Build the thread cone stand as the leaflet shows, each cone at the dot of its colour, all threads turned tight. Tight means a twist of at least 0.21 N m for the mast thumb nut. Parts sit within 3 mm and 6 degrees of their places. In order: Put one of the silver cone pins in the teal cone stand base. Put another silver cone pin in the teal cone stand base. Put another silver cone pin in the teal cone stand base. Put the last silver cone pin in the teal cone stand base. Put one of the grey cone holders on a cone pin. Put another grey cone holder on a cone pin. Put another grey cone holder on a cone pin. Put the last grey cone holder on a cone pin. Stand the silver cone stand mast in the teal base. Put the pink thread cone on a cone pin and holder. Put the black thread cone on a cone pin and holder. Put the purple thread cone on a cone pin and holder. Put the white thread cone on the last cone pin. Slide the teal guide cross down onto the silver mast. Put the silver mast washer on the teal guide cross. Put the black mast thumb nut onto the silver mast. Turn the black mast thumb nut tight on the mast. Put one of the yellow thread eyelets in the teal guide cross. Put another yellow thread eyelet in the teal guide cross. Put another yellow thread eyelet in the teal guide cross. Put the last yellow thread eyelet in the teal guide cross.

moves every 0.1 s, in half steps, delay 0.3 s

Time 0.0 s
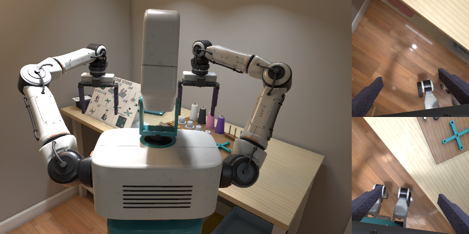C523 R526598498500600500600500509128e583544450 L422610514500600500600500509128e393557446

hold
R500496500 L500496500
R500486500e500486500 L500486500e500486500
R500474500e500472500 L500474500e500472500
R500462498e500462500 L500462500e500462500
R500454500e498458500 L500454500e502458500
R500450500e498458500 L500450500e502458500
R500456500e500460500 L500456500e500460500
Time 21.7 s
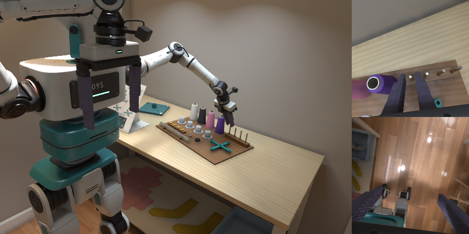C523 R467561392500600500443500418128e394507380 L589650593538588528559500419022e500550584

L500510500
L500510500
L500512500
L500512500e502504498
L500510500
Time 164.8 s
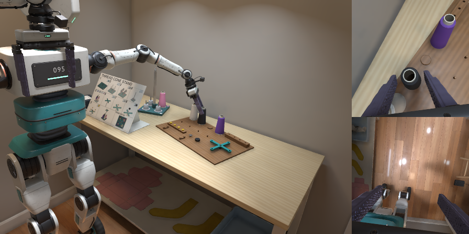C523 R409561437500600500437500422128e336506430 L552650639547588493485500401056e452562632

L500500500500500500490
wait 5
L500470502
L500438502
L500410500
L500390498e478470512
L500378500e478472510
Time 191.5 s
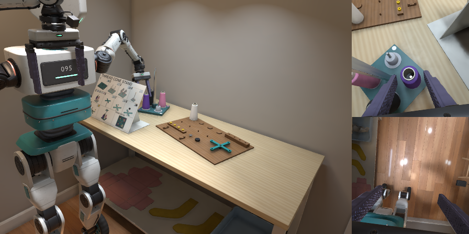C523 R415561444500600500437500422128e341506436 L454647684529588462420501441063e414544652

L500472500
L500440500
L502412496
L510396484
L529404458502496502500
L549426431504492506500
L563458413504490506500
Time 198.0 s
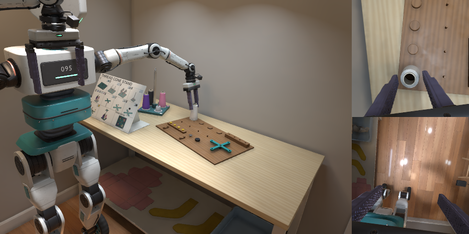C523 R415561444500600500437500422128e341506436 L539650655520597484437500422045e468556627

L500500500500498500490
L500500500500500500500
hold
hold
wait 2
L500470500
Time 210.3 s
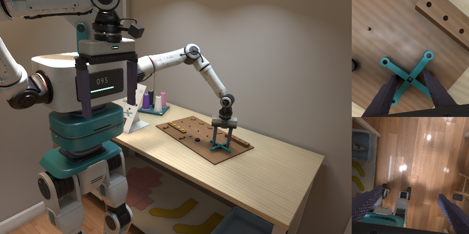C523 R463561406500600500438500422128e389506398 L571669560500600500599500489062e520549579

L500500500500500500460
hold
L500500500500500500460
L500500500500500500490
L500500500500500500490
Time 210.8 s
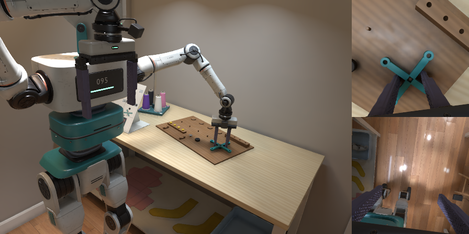C523 R463561406500600500438500422128e389506398 L571669560500600500599500489045e520549579

L500500500500500500490
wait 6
L498500500
hold
hold
L500472502
L496442506
L484424528502502500500e468442518
L471420552506504500500e458428516
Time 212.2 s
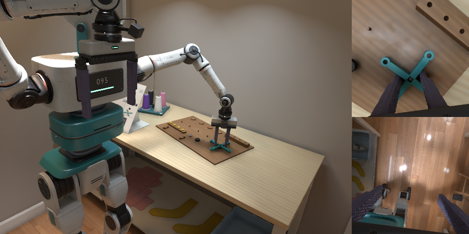C523 R463561406500600500438500422128e389506398 L571669560500600500599500489044e520549579

L461420572508504500500e446426521
L451424588510504500500
L449426597512504500500
L447426597512504502500
L447424597510504502500
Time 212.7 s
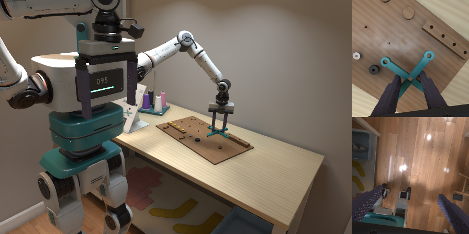C523 R463561406500600500438500422128e389506398 L565649570502600503599498486044e509533585

L449424596510504500500
L449424596512506500500
L449424596512506500500
L449424596510504500500e430468499
L449424596510504500500e432476499
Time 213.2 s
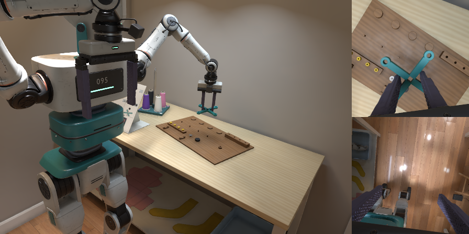C523 R463561406500600500438500422128e389506398 L551629597504599512598498483044e488516590

L449422594512504500500e422496519
L451422594512504500500e410526543
L451426594510504500500e407558563
L451430592510504500500e417576565
L459438580510504500500e440570549
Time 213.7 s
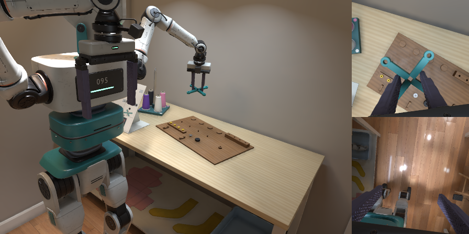C523 R463561406500600500438500422128e389506398 L537607623506598521597499478044e466510593

L467450564508502500500e466550528
L482468538e486526514
hold
L502498500
L502500498502500500500
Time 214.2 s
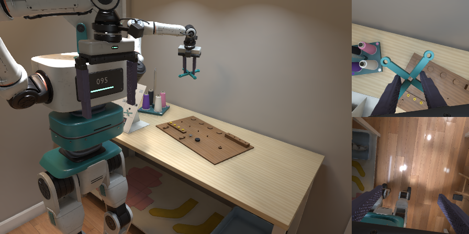C523 R462561406500600500438500422128e389507398 L524589646508596528597499474044e447527607

hold
hold
B495500500
B484500500
B470500499
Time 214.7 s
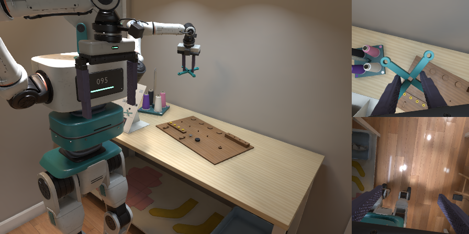C523 R463561406500600500438500422128e389506398 L524588648508595529597500474044e446528607

B458500499
B450500499
L498500502 B444500499
B440500499
B440500499
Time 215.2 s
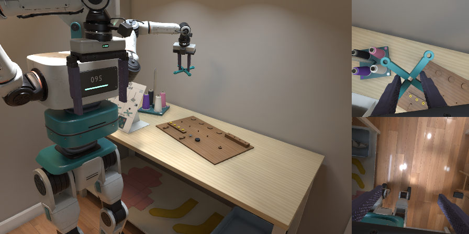C523 R453561413500600500437500422128e379506405 L515588655508595530597500474044e437528615

B443500499
B448500499
B457500499
B468500500
B480500500
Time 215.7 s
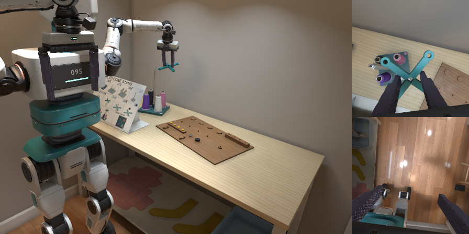C523 R427561434500600500437500422128e353506426 L489588675508595529596500474044e412528635

B492500500
hold
hold
hold
hold
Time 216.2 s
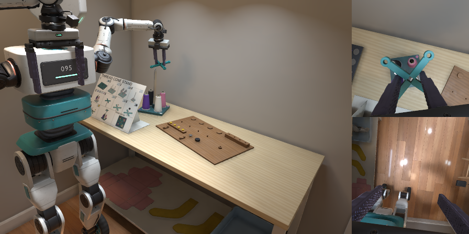C523 R414561444500600500437500422128e341506436 L477588685508595529596500473044e400528645

hold
hold
hold
L486502510e486522510
L470506522e474546520
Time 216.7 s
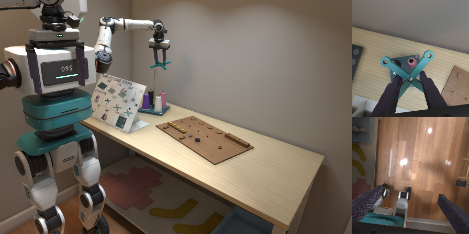C523 R415561443500600500437500422128e341506436 L478588685508595529596500473044e400528645

L462512529e468564525
L461516531e470570522
L474522518e482554516
L490526508e492530508
L498518502e496512502
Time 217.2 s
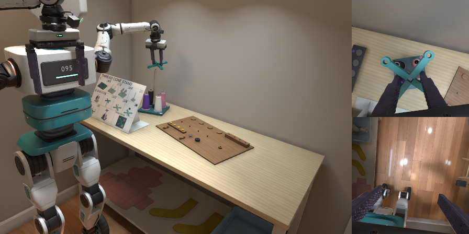C523 R415561443500600500437500422128e341506436 L471590690509595529596499473044e395537648

hold
hold
hold
L500502498
L500506498502500500500
L498508498e498514504
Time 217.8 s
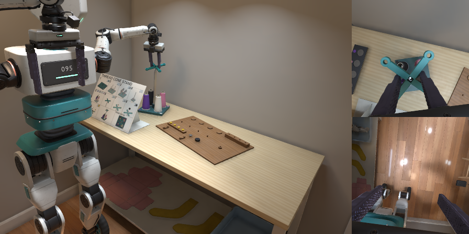C523 R415561443500600500437500422128e341506436 L469594692508595529596500473044e393545651

L498510498
L500510500
L500510500
L500510498
L500510500
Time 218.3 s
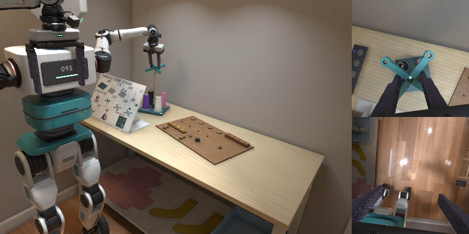C523 R415561443500600500437500422128e341506436 L469596691508595530596500473044e392547651

L500508502
L502504506
L502502506494500500500
L500502502484500504500
L500504498476500506500e532508507
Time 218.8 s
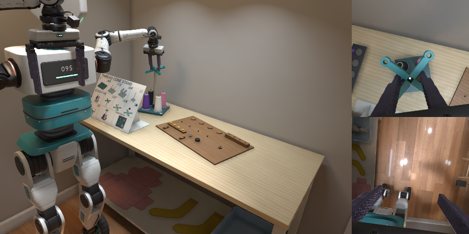C523 R415561443500600500437500422128e341506436 L469599691508595530596500473044e392548651

L502504498474500506500
L500504498476500506500
L498506498476500508500
L500506498482500506500
L502508500492500502500
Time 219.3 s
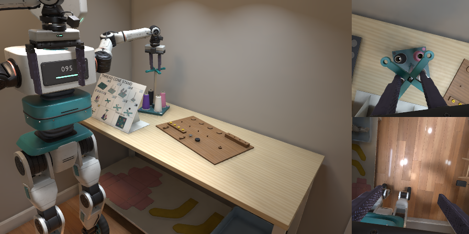C523 R415561443500600500437500422128e341506436 L469600692504599512596499473044e399549653

L500508500
hold
hold
hold
L500504500500500500517
